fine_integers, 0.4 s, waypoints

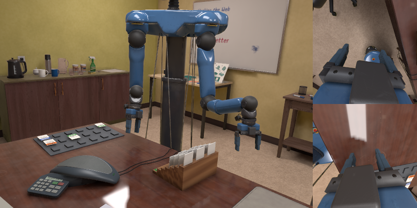R 372 -126 87, 26 1 -97, 89 -38 23, 61. L 384 490 87, 8 7 -99, 38 -93 -4, 94. Base. Camera 1621 357 598, -93 -26 -25, -28 96 3
37164,-12591,8717,24794,16608,3273,6117,38396,48970,8750,-30268,-5901,-1352,9400,0,0,0

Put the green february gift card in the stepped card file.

29239,-25668,7771,23202,15558,-2613,6117,38399,48957,8756,-30263,-5900,-1351,9400,4,-9,-2
